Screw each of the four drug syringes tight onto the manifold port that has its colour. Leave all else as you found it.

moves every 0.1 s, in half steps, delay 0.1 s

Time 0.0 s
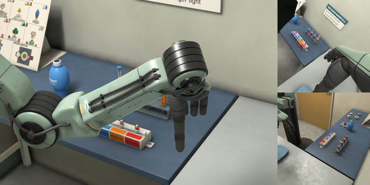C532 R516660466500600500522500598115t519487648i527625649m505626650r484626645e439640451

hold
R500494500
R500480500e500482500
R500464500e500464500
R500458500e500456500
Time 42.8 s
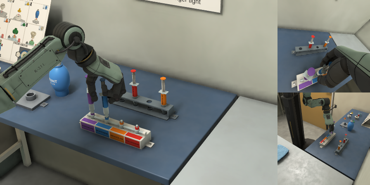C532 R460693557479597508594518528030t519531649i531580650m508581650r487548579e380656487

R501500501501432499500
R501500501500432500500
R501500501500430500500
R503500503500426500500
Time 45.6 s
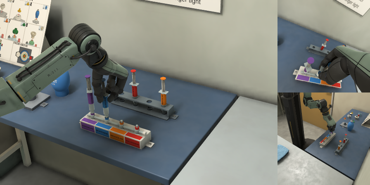C532 R461693557478597500577517562008t519542648i531568650m508571650r487550569e384656489

R496500498500566500500
R496500498499566501500
R496500498499566501500
R496500498499566501500
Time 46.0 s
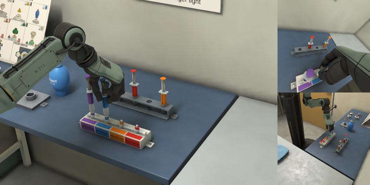C532 R461693557481597512597517516008t519542648i530568650m508571650r487551567e380656487

R496500498499568501500
R496500498499572501500
R496500501500572503500
R496500501500574503500
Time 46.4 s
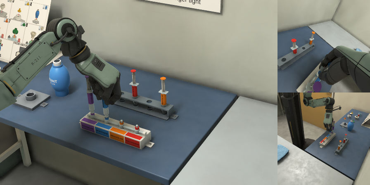C532 R461694557490598520592517464008t520542648i530568650m508571650r487551567e382656490

R496500501500576503500
R496500501499568501500
R496500501499552501500
R499500501501530501500
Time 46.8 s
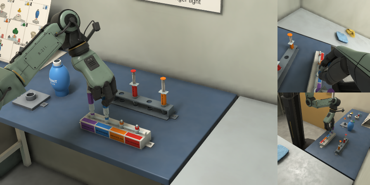C532 R461694557502598522559517421008t520542648i530568649m508571650r487551567e388654499

R499500501501510501500t500513496i499494498r500501500
R499500501501502501500t501515495
Rt500513496
Rt500512496i499495498m500491496
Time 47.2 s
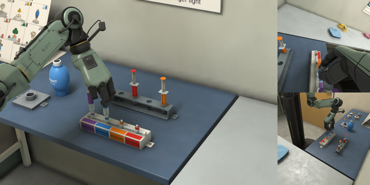C532 R461694557504598522547517414008t519542648i531568650m508571650r487551567e390654502

Rt500505499i500498500m500496499
R499500501501496501500t500499500i500501500m500501500
hold
R500500500503496500500t500499500m500501500
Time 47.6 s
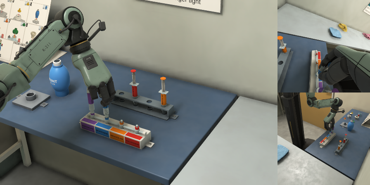C532 R461694557503598522549518414011t519541649i531569650m508572650r487552567e390654502

R500500497504494502500t500499500i500501500m500501500
R500500497504492502500t500498500i500502500m500503500
R503500497503482503500t500494500i500507500m500507500r500499502
R503500497503470503500t500492500i500512500m500508500r500498506
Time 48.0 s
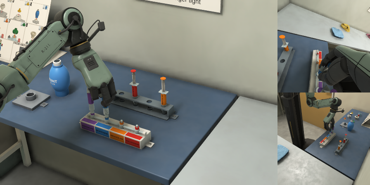C532 R461694557501597524553520418014t519539649i531571650m508574650r487552567e389654501

R501500499501454501500i500509500r500499506
R501500501501436499500i500504500r500499507
R500500503499428496500r500499506
R497498503497426494500r500498505
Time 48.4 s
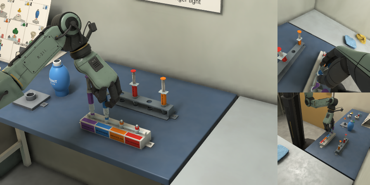C532 R461694557490597523581521445030t519532649i531581650m508581650r487550575e386655495

R496498501499426493500r500499503
R499500501500430494500
R500500500501434499500r500500501
R503500500500436500500
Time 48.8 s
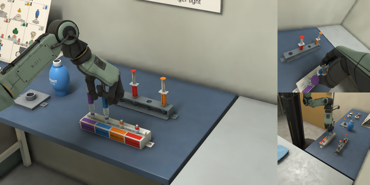C532 R460694557483598514598518496030t519532649i531581650m508581650r487548579e380656488

R503500500501436499500
R503500500501436499500
R501500499500436500500
R501500499500434500500
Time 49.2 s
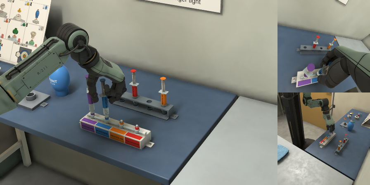C532 R460694557479598504588517544030t519532649i531581650m508581650r487548580e381656487

R503500500500434500500
R501500501500432500500
R501500501500430500500
R501500501500426500500m500498499
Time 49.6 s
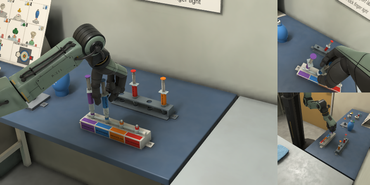C532 R461694556479598493555518582030t519532649i531581650m508581650r487548580e387655491

R503498503500422500500t500504500i500496500m500495499
R501500504499418501500t500505500i500495500m500495500
R501500504499426501500i500495500m500496500
R500500506501442501500t500504500i500495500m500496500
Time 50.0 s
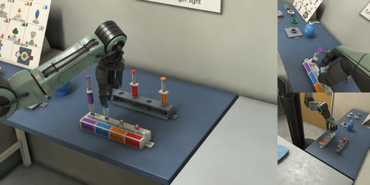C532 R461694557487598482499518598022t519535649i531577650m508576650r487548580e399653496

R498500504501462501500t500504500i500495500m500495500
Rt500504500i500495500
Rt500504500i500495500m500495500
Rt500504500i500495500m500495500
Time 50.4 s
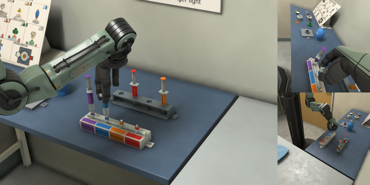C532 R461694557491598480476517596012t519540649i531571650m508572650r487548580e405651500

Rt500499500i500495500m501500500
R500500500t500503499i499498499m500498499
Rt501509497i499497498m500496497r500500498
Rt501513496i498496498m499494497r500500496
R499500499500508500500
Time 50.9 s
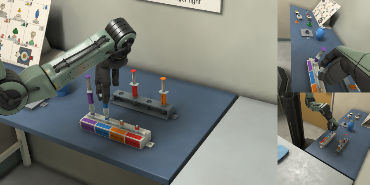C532 R461694557490598480476517596010t519541648i531568650m508571650r487548579e405651500

R501500499500526500500r500500496
R501500499499548499500i499495498r500500497
R500500497499568499500m500493497r500500497
R500500497500580500500r500501497
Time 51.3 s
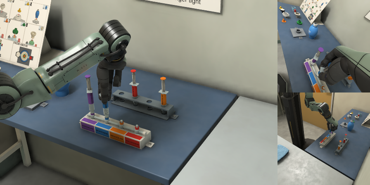C532 R461694557486598483503518598009t519541648i530568650m508571650r487548574e401652498

R500500497500580500500t502513496i499494498m500492497r500501497
R499500496500576500500t502515496m500491497r500501497
R499498496500574500500t502516495i499493498m499491496r500501497
R497500497500572500500
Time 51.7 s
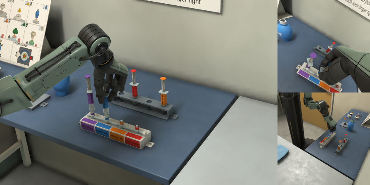C532 R461694557478597495558517580009t519542648i531568650m508571650r487550570e389655492

R497500497497568500500t502515495r500501498
R497500497497566500500
R499500499500566500500
R497500497500564500500
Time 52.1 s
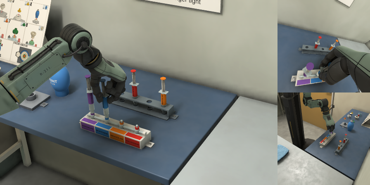C532 R461694557479598506590517540008t519542648i531568650m507571650r487551568e382656488

R497500497499564501500
R497500500499564501500
R497500500499566501500
R496500498499566501500
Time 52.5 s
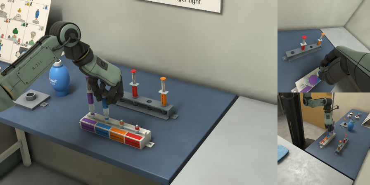C532 R461694557484598515598517491008t519542648i531568650m507571650r487551568e380656488

R496500498499568501500
R497500500501574501500
R497500500501572501500t503509497i498495498m500492497r500501499
R497500500500558503500t504510497
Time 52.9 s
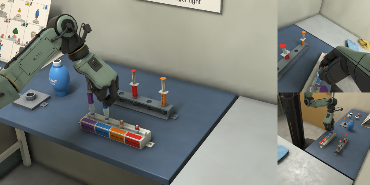C532 R461694557495597522580517442007t517543648i531567650m507571650r487551568e384655493

R497500500500540503500t504509498
R497500500499520501500t505510497
Rt506512497i499495498m500491496
R499500499501500501500t506514496i499494498m500490496
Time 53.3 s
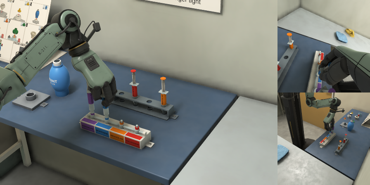C532 R461694557500598522562517424008t517542648i531568650m508571650r487552567e388655499

Rt506515496
Rt507514496
Rt504509497i499496498m500493497
R500500500501498501500t500501500i500499500m500499500
R500500500501496501500t500499500i500501500m500501500
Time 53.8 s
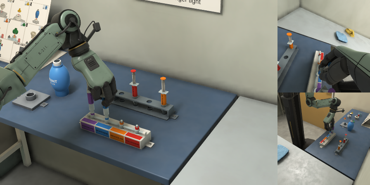C532 R461694557500598522563517424008t517542648i532567650m508572650r487552567e388655499

Rt500499500
R500500500500496500500t500499500i499501500m500501500
R500500500500494500500i499501500m500502500
R500500500500490500500t500496500i500504500m500505500
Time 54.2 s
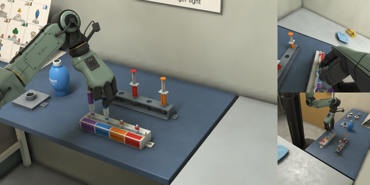C532 R461694557499598522565517426011t516540648i531569650m508573650r487552567e388655498

R501500499501484501500t502492500i500512500m500509500r500498505
R501500499503472503500t502492500i500514499r500497508
R501498499503454503500i499508500m500504500r500498509
R503496500503438500500t501500500i499500500m500498499r500499507
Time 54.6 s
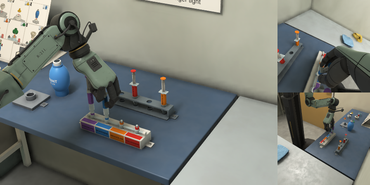C532 R461694557493597522577519439029t518533648i531581649m508581650r487549573e386655496

R503496500500430497500t501498500i500500501m500501499r500500505
R501492501499430496500t501495500i500503500m500504499
R501482501500432497500m500505500r500500502
R503470503500434497500
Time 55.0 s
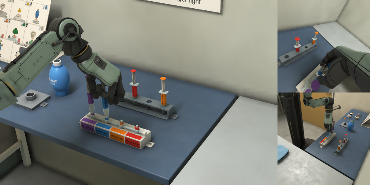C532 R461693557484597516597518486034t519530648i531583650m508583649r487549579e382656490

R503456503502434496500
R503446503503434497500
R501440501502432496500
R503436503502432496500
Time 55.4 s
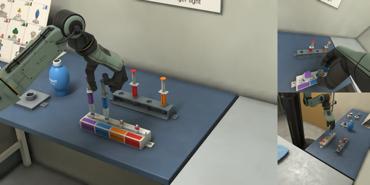C532 R461682557480598507592516536038t519528648i531585650m508585650r487549580e383656489

R515442508503430495500
R533456513507428493500
R558476523510430493500
R578494530512432492500
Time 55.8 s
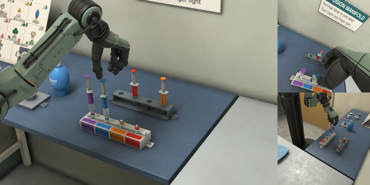C532 R466671559484599501561509579038t519528648i531585650m508585650r487549580e393654494

R585504532513440494500
R581508530513452496500
R576512528510460496500
R578520530506474497500
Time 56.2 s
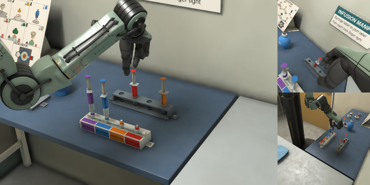C532 R485672566486599504522499597038t519528648i531585650m508585650r487549580e414648501

R578528533504486499500
R576534531
R573536531
R555532523
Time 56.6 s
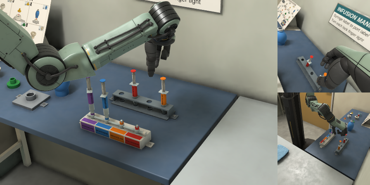C532 R502678573486599505512497599038t519528648i531585650m508585650r487549580e431638507

R530524513
R512516505
hold
hold
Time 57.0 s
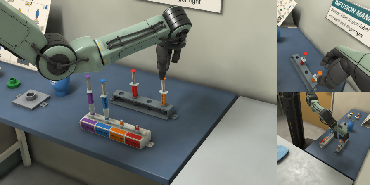C532 R508682576486599505512497599038t519528648i531585650m508585650r487549580e438633510

hold
R500502500
R501510504493500501500
R501522510487500501500
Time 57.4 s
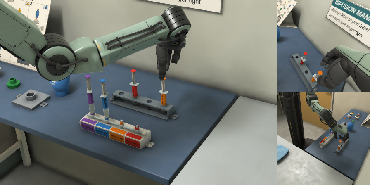C532 R508683576487599505513497599038t519528648i531585650m508585650r487549580e437633509

R501540513487502501500
R501556513489502502500
R500564506493500501500
R500566500
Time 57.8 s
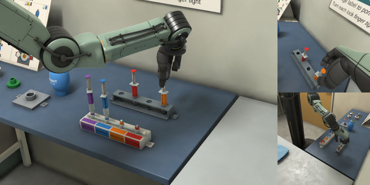C532 R508693578485599495513507599038t519528648i531585650m508585650r487549580e440630513

R499560499
R499548499t500501500i500499500m500499500
R500532500t500505500i500495500m500496500
R501518499
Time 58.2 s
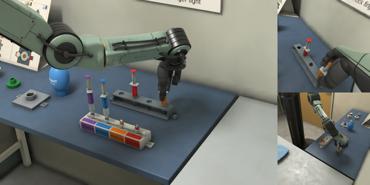C532 R508705577485599495513507599037t519528648i531584650m508584650r487549580e442628515

Ri500495500m500496500
R500500500t500503500i500495500m500496500
Ri500495500m500496500
Rt500503500i500495500m500496500
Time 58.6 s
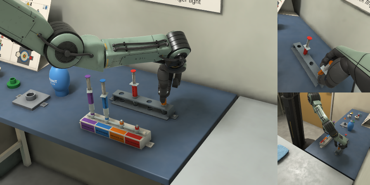C532 R508707577485599495513507599026t519533648i531577650m508579650r487549580e442627515

Rt500503500i500495500m500496500
Rt500503500i500495500m500496500
Rt500503500i500495500m500496500
Rt500503500i500495500m500495500
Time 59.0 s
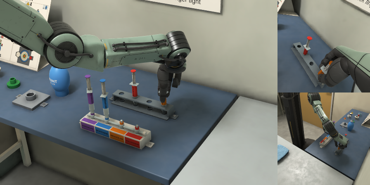C532 R508707577485599495513507599017t520536648i531571650m508574650r487549580e442627515

Rt500503500i500495500m500495500
Rt500504500i500495500m500495500
Rt500499500m500495500
Rt500503499i499499499m500500499
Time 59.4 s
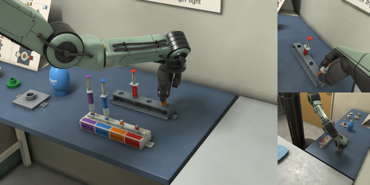C532 R508707577485599495513507599011t519538649i531567651m508569650r487549580e442627515

Rt501507498i499498499m500499499r500500498
Rt501512497i499497498m500498498r500500496
Rm500496498
R500492500i499495498r500500496
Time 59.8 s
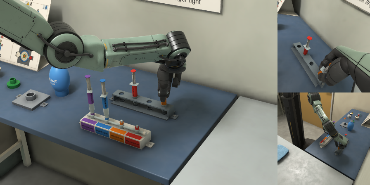C532 R508707577485599495513507599009t519539648i531566650m508569650r487549577e442627515

R500480500m499495498r500500497
R500464500r500500497
R497450497r500501497
R493444493
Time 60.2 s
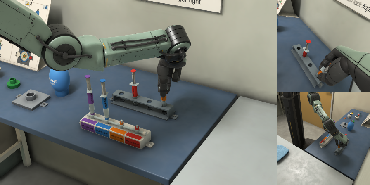C532 R508701577486599495513507599009t519539648i530565649m508569649r487549573e441628514

R489444485499498501500r500501497
R476452470499492501500
R460462458500486500500r500501497
R440476457500478500500
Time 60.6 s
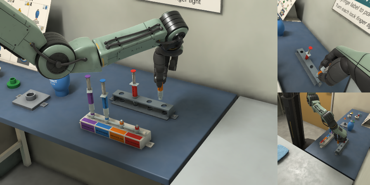C532 R504689573486599494509507599009t519539648i530565649m508569649r487550570e437633511

R424486460500472503500
R414496464500470503500r500501499
R415504466499470501500
R429508459497474503500
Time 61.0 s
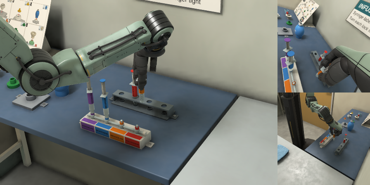C532 R488687564488599492489507599009t519539648i530565649m508569649r487551568e426641506

R447510456498480504500
R465510464500486503500
R481508476
R492504488
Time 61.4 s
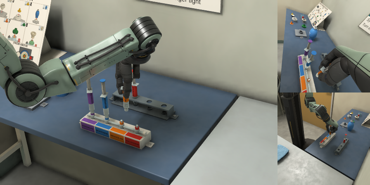C532 R478688556489599490476507597009t519539648i530565649m508569649r487552568e418646501

hold
hold
hold
R497502497497498500500i500497499
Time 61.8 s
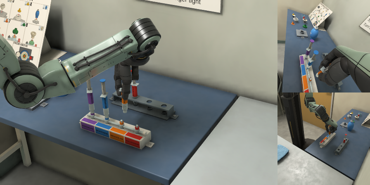C532 R477689555488599490476507597009t519539648i530565649m508569649r487552568e417647501

R492504491496498498500
R487504485495500497500
R484506482493500495500
R485508484493500495500
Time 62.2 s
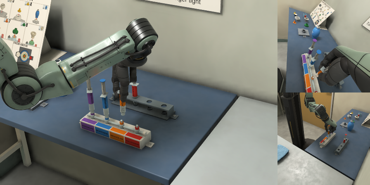C532 R475690552490599487476511596008t519539648i531565649m508569649r487552568e415647500

R489510488495500497500
R495510494
R499510499
R500510500
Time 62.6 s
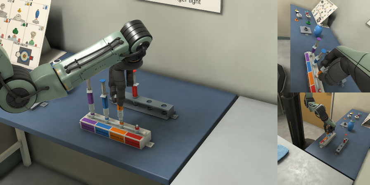C532 R473692550492598483476514596008t519539648i531565649m508569649r487552568e412649499

R500510500
hold
R500504500
hold
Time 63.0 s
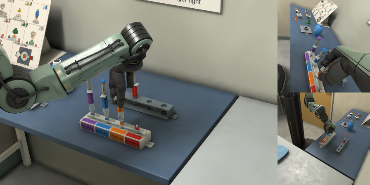C532 R473693550492598484476514596008t519540648i531565649m508569649r487552568e412649499

hold
R500504500499520501500
R500504500499544501500
R501504499500564500500
R501504499500580500500
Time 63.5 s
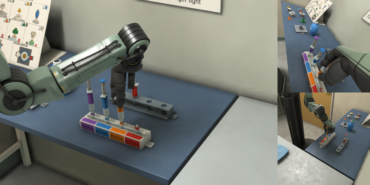C532 R473693550489598484491515599008t519539648i531565649m508569649r487552568e409650498

R501504499500584500500
R501504499499580501500
R500504497499576501500
R500504497499574501500
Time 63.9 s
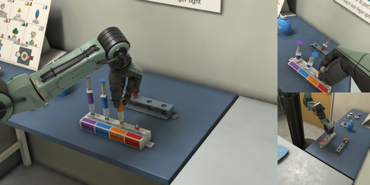C532 R474693550482598493549515586008t519540648i531565649m508569649r487552568e397654493

R499504499499572501500
R499502499500570500500
R499502499501568501500
R499502499501566501500
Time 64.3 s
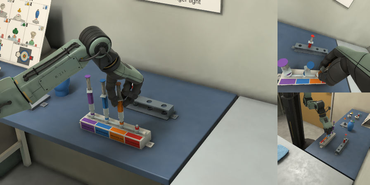C532 R474693550480598503586516548008t519540648i531565649m508569649r487552568e388655490

R499502499500566503500
R499500499500568503500
R499500499500570500500
R497500500500570500500
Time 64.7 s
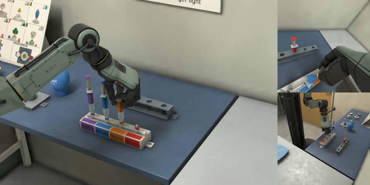C532 R474693550483598514598517500009t519540648i531565649m508569650r487552568e385656490

R497500500501570501500
R499500499501572501500
R497500500500574500500
R497498500499576501500
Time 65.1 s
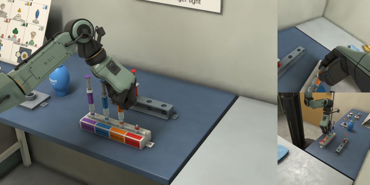C532 R474693549493597521585518449009t519540648i531565649m508569650r487552568e388655494

R497498500500568503500
R499498501500556500500
R499496501500534500500
R500496500500514500500
